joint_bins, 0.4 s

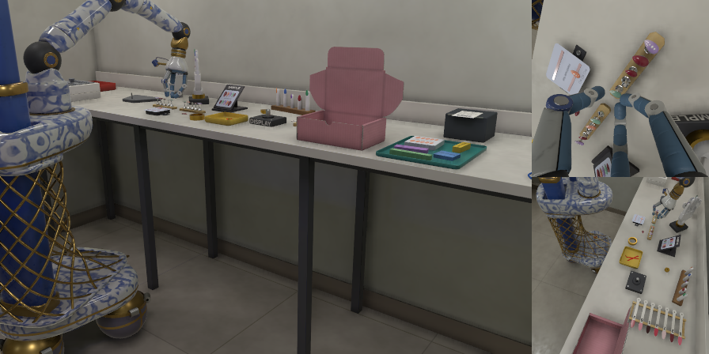R joints 25 49 -4 70 1 76 -8, 514 -244 857, -24 9 -97, 91 -34 -25, 18, tips 0 -34 147, 7 4 147, -8 4 147. Torso joints 469. Base. Camera -1387 -1100 1153, 92 23 -30, 24 -97 -1

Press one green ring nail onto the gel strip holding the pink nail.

127 133 127 120 127 133 129 30 128 128 128 128 128 128 128 128 128 128 128 128 128
